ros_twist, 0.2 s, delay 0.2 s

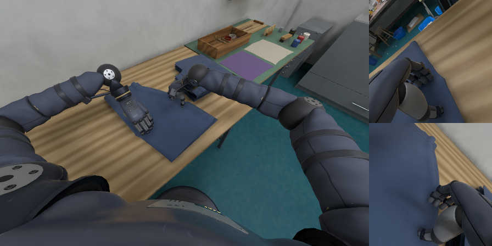R 546 142 18, 1 0 -100, 56 83 0, 54, tips 15 12 125, 21 81 126, 4 81 125, -13 81 122, -28 84 109. L 365 264 17, 0 0 -100, 56 83 0, 54, tips 15 -12 124, 21 -81 125, 4 -81 125, -12 -82 122, -28 -83 109. Base. Head 12 56. Camera 119 14 486, 55 12 -83, 21 -98 0

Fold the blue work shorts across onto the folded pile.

right_twist: {linear: {x: 0.000, y: 0.000, z: 0.000}, angular: {x: 0.03, y: -0.01, z: 0.00}}
right_gripper: {position: 0.037}
right_thumb: {thumb_x: 0.004, thumb_y: 0.018, thumb_z: -0.001}
right_index: {index_x: -0.001, index_y: -0.022, index_z: 0.000}
right_middle: {middle_x: 0.000, middle_y: -0.026, middle_z: -0.001}
right_ring: {ring_x: 0.000, ring_y: -0.022, ring_z: 0.000}
right_little: {little_x: -0.001, little_y: -0.022, little_z: 0.000}
left_twist: {linear: {x: 0.002, y: 0.000, z: 0.002}, angular: {x: -0.01, y: 0.01, z: 0.00}}
left_gripper: {position: 0.046}
left_thumb: {thumb_x: 0.000, thumb_y: -0.020, thumb_z: 0.000}
left_index: {index_x: 0.000, index_y: 0.027, index_z: 0.000}
left_middle: {middle_x: 0.000, middle_y: 0.026, middle_z: 0.001}
left_ring: {ring_x: 0.000, ring_y: 0.021, ring_z: 0.000}
left_little: {little_x: 0.000, little_y: 0.018, little_z: 0.000}
cmd_vel: {linear: {x: 0.000, y: 0.000}, angular: {z: 0.00}}
head: {pan: 0.00, tilt: 0.00}
